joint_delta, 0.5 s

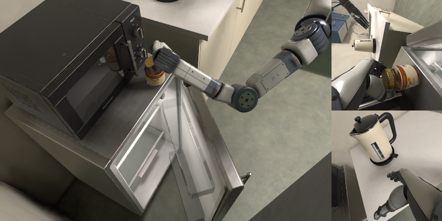R joints 78 45 -52 114 65 -90 126, 499 -85 1037, 28 73 -63, 68 -61 -41, 96, tips 15 -12 123, 21 106 124, 4 106 125, -13 107 122, -28 104 102. L joints 46 56 -4 74 92 -88 -102, 523 378 968, 66 3 -75, -5 100 0, 56, tips 17 -16 125, 21 -88 128, 4 -87 126, -12 -85 122, -27 -87 109. Torso joints 487. Camera 130 900 1608, 32 -46 -83, -87 -48 -7

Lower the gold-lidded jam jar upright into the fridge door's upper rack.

R498501500502499501501500 L111534886774398559758485t499465490i499512500m501523495r500500500l500500500 T501
